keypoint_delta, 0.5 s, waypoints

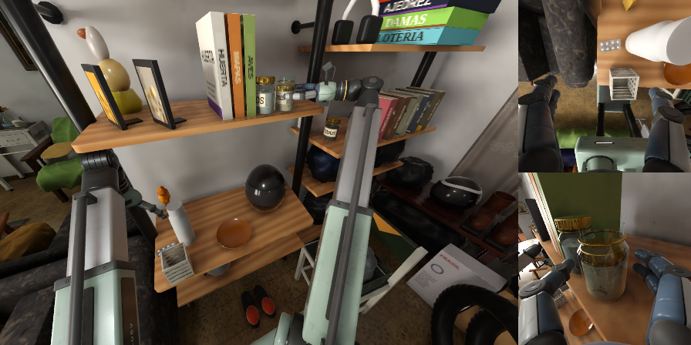R 106 119 650, -96 9 27, 27 0 96, 84, tips 0 -52 146, 12 50 147, -12 50 147. L -411 480 383, 0 100 0, 90 0 43, 126, tips 0 75 145, 12 -74 147, -12 -74 147. Camera 735, 0 57 82, 100 0 0

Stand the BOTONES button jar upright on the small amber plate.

R490501503502499503499499495t500505500i500497500m500497500
